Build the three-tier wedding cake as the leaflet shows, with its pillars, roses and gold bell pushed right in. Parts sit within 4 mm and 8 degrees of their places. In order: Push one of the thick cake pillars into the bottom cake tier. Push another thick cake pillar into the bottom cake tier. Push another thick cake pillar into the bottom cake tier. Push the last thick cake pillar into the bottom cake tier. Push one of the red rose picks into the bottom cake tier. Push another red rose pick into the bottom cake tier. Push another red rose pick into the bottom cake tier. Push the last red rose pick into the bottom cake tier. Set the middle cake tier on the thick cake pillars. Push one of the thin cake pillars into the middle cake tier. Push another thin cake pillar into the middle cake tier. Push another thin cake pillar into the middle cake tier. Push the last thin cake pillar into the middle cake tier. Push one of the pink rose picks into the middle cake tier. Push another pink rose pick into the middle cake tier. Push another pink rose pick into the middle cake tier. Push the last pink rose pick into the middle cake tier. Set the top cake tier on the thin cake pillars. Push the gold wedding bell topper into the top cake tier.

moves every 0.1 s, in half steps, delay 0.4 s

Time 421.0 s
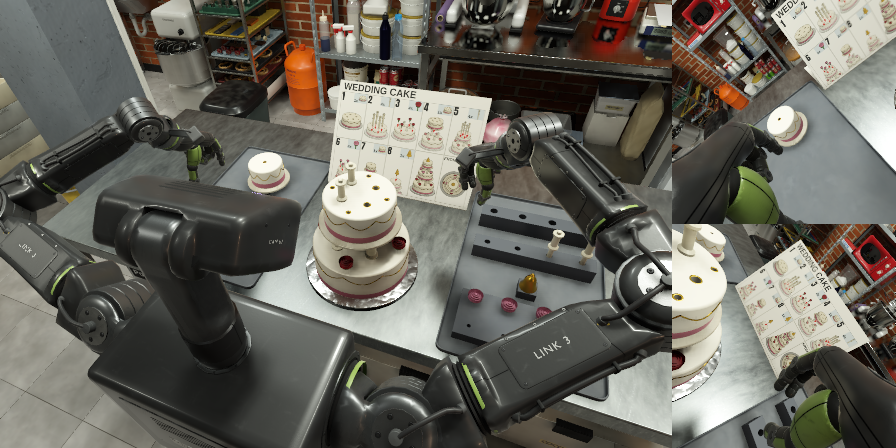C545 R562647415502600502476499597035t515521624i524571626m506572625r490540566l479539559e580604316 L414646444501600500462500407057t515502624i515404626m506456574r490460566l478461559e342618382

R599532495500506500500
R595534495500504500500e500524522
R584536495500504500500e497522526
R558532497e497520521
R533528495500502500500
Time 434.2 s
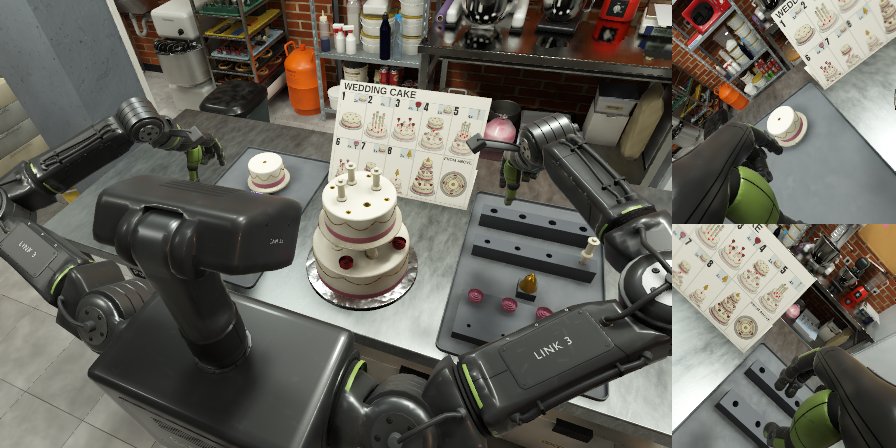C545 R578648414502600500523499597035t515522624i524572625m506572625r490540566l479539559e580601314 L414646444501600500462500407057t515502624i515404626m506456574r490460566l478461559e342618382

R600534481500504500500
R593536482
R584538485500502500500
R559534490
R534526493502502499500
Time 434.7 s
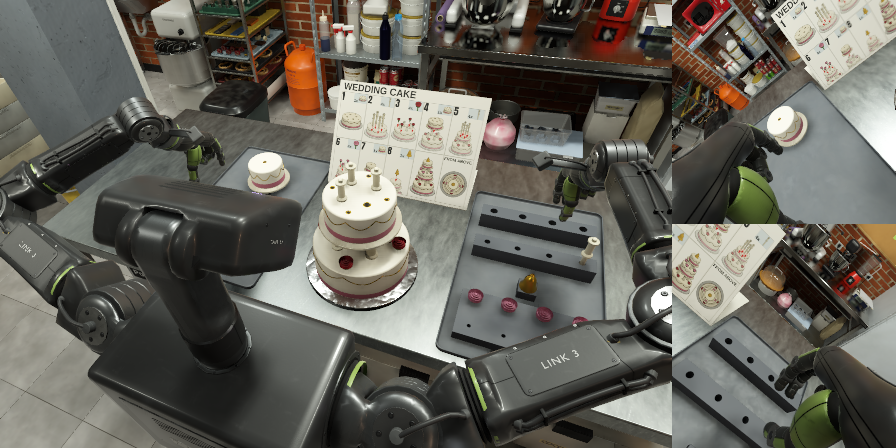C545 R603656410500600500527500596035t515522624i524572625m506572625r490540566l479539559e583609312 L414646444501600500462500407057t515502624i515404626m506456574r490460566l478461559e342618382

R515514495
R503502496
hold
hold
hold
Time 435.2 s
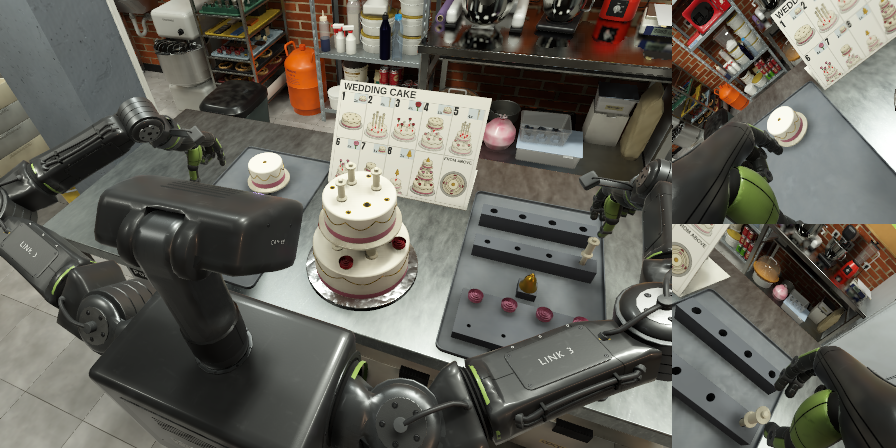C545 R624666406500600500529500596035t515522624i524572625m506572625r490540566l479539559e584617316 L415646444500600500462500407057t515502624i515404626m506456574r490460566l478461559e342618382

hold
R497498499
R496498500
hold
hold
hold
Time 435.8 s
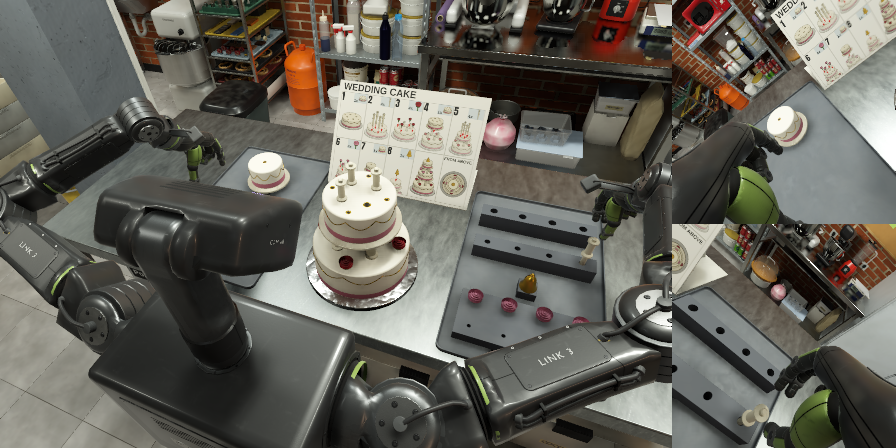C545 R626667406500600501529499596035t515522624i524572625m506572625r490540566l479539559e584617316 L414646444500600500462500407057t515502624i515404626m506456574r490460566l478461559e342618382

R499516498498500501500
R500536496
R500550496e502512504
R498554496t500505500i500496500m500495500e504518503
R497546499e502518504
R499538498i500496500m500495500
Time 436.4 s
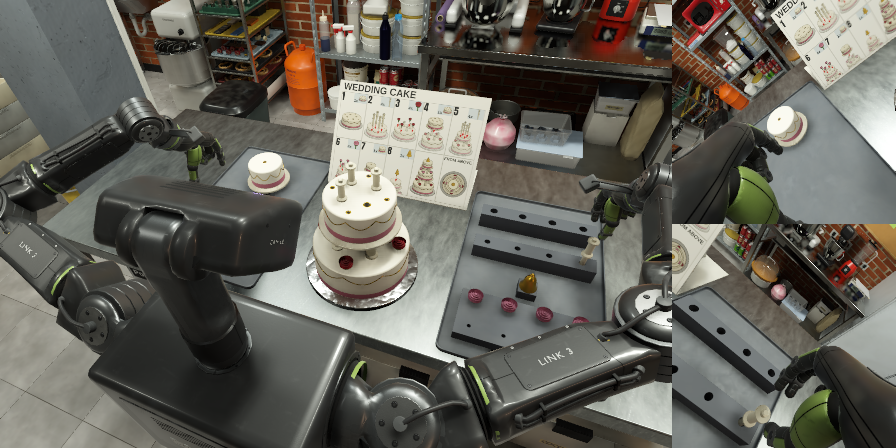C545 R625667406500600501529499596035t515522624i524572625m506572625r490540566l479539559e584618316 L414646444500600500462500407057t515502624i515404626m506456574r490460566l478461559e342618382

R499520498t500504500i500496500m500495500
Rt500504500i500496500m500495500
Rt500504500i500496500m500495500
Rt500504500i500496500m500495500
Rt500504500i500496500m500495500
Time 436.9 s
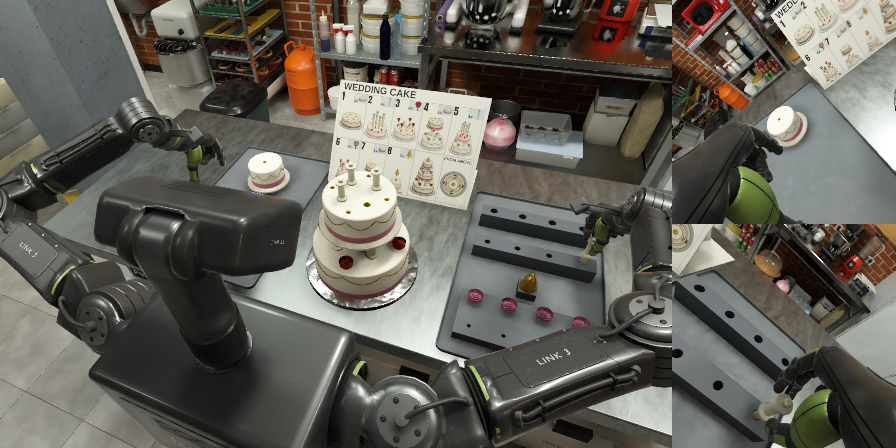C545 R625682406500600500529500596026t515526624i524568625m506567625r490540566l479539559e585622317 L415646444500600500462500407057t515502624i515404626m506456574r490460566l478461559e342618382

Rt499504500i500496500m500495500
Rt499504500i500496500m500495500
Rt500499500i500495500m500500499
Rt500499500i500495500m500501499
Ri500495500
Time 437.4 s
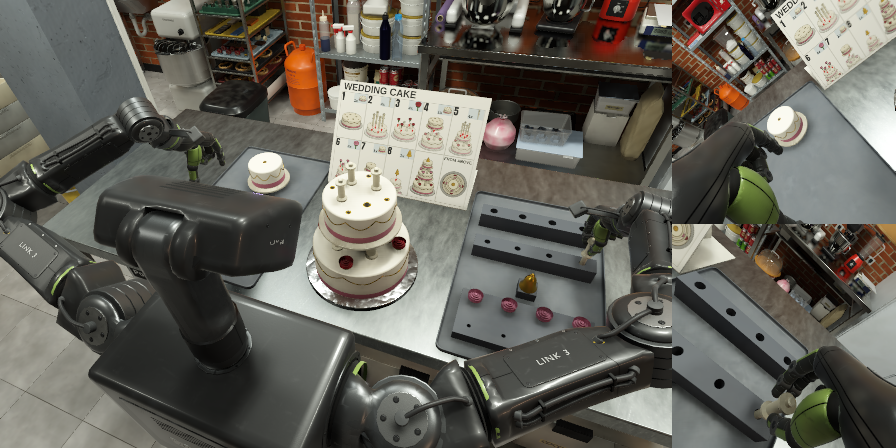C545 R625682406500600500529500596014t516531624i524562625m506560625r490540566l479539559e585622317 L414646444500600500462500407057t515502624i515404626m506456574r490460566l478461559e342618382

Rt500507498i499500499m500497499
Rt501511497i499499499m500495499r500500498l500501498
Rt501509498i499500499m500497499r500500497l501500497
Ri499497499m500496499r500500497l501501497
Rt500508498i499495498m500495498r500500497l501501498
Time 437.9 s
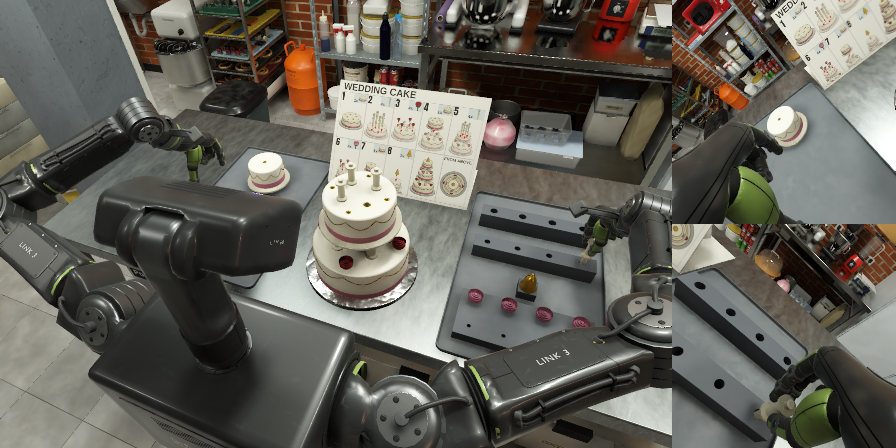C545 R625682406500600500529500596010t515531625i524556626m506558625r490540566l479539559e585622317 L414646444500600500462500407057t515502624i515404626m506456574r490460566l478461559e342618382

Rt500509497r500500497l500500498
Rr500500497l500500498
R497494499r500500497l500500498
R497478499m499495498r500501497l500501498
R498456496
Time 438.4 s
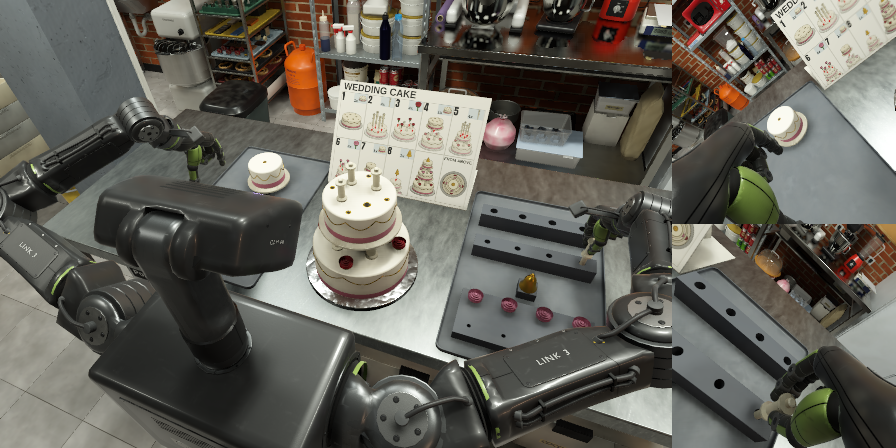C545 R626682406500600500529500596008t515534624i523557625m506557625r490540563l479539556e585622317 L414646444500600500462500407057t515502624i515404626m506456574r490460566l478461559e342618382

R498438496m500494498l500501498
R494430496t501510497r499501499
R479422499500496500500l500501499
R461416501500492500500m499494497r499501499e494462492
R436422501500490500500t500511497r500501499e494456487
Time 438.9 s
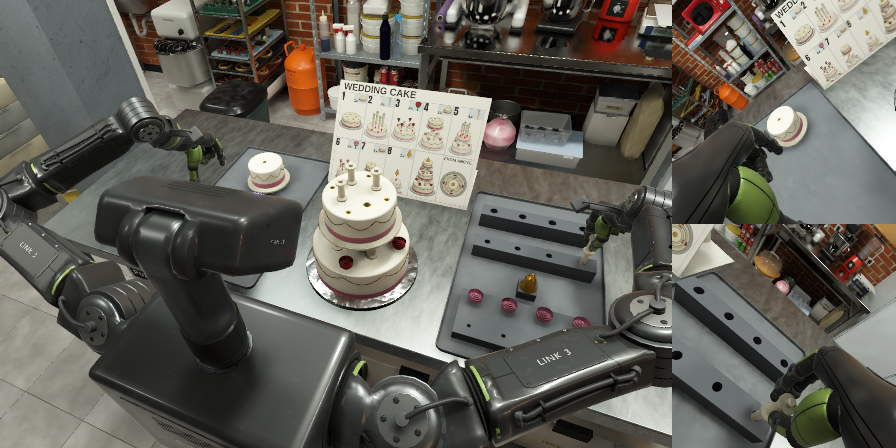C545 R625678406500600500529500596007t515534624i523557625m506557625r491541558l479540552e585621316 L415646444500600500462500407057t515502624i515404626m506456574r490460566l478461559e342618382

R419432501500488500500r500501499
R410440501500486500500t500512496i499495498m500494497r500501499
R408446502498484501500
R406452503498484501500m500493497
R404456503500484500500
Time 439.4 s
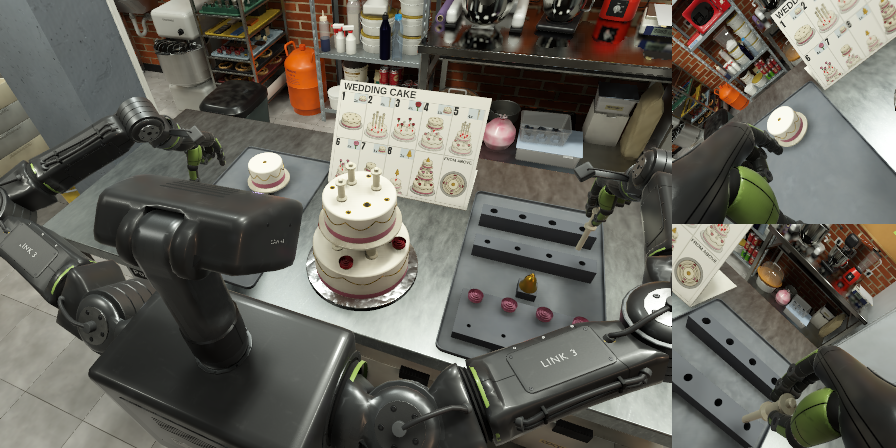C545 R620660406500600500526500597007t516534624i523556625m506556625r490542557l478542551e584612313 L415646444500600500462500407057t515502624i515404626m506456574r490460566l478461559e342618382

R402458503500484500500e490472498
R402458503500482500500e488470503
R402458503500482500500e486472509
R400460503499482503500e486474513
R402460503499482503500e484474518
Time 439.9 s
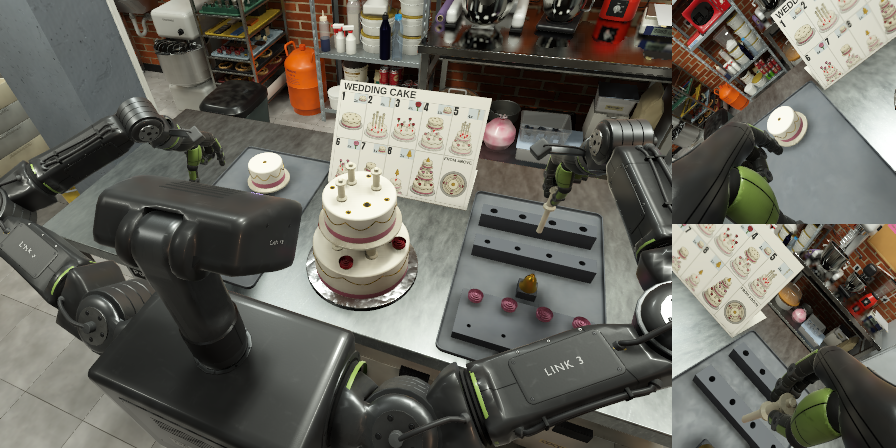C545 R593644407500600500511500599006t516535624i524556625m506556625r490543556l478542551e582606309 L414646444500600500462500407057t515502624i515404626m506456574r490460566l478461559e342618382

R402460503500482500500e483472519
R402462503500482500500e480472523
R402458503501482502500e477470526
R402460503500482500500e474470528
R402460503500484500500e471470532
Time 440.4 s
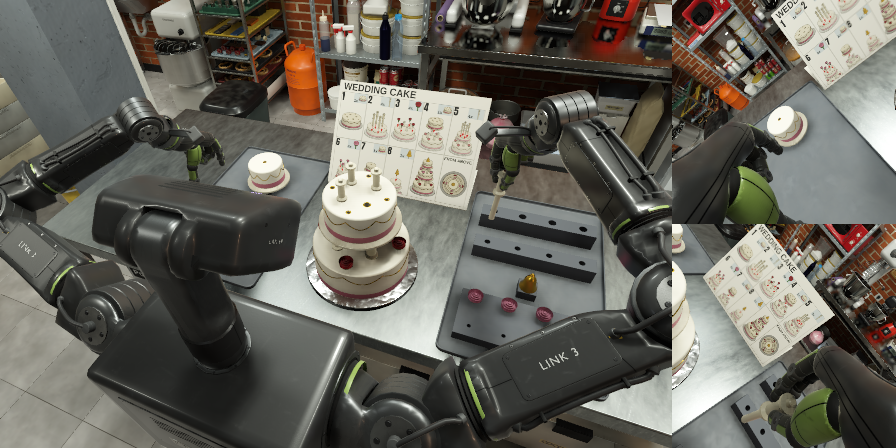C545 R566634409500600500494500600006t516535624i524556625m506556625r490543556l478542551e579598311 L414646444501600500462500407057t515502624i515404626m506456574r490460566l478461559e342618382

R402462503500484500500e469470532
R402464503501484502500e466468532
R402468503501486502500e463470533
R401474501500486500500e460472537
R405488501500488500500t499511497m499492496e462476536
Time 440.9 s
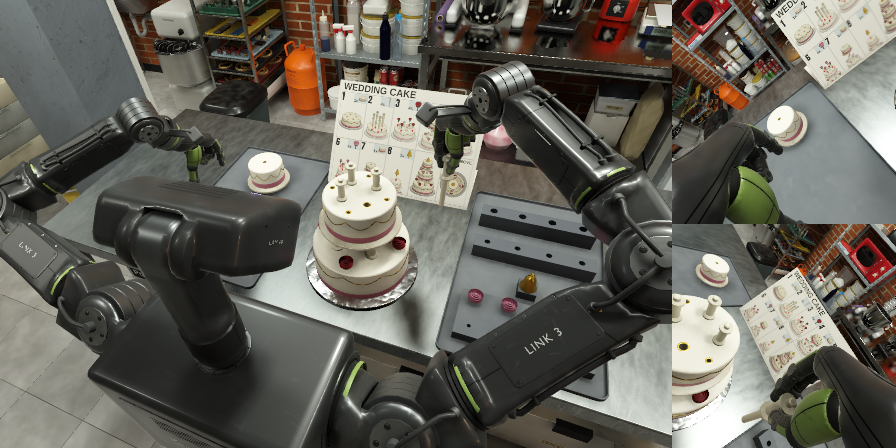C545 R539623410501600500478501598006t516535624i524556625m506556625r490543556l478542551e572590318 L414646444500600500462500407057t515502624i515404626m506456574r490460566l478461559e342618382

R414502501501490502500e466482532
R443518501501492502500e480494523
R473524499
R494516496501498502500
R500506496
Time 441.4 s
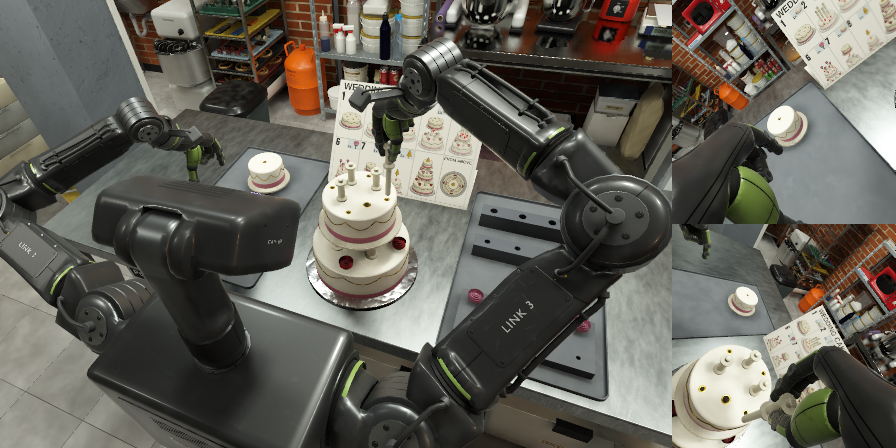C545 R512616412501600500465501594006t516535624i524556625m506556625r490543556l478542551e562582327 L414646444501600500462500407057t515502624i515404626m506456574r490460566l478461559e342618382

hold
R501498497
hold
hold
R505498496
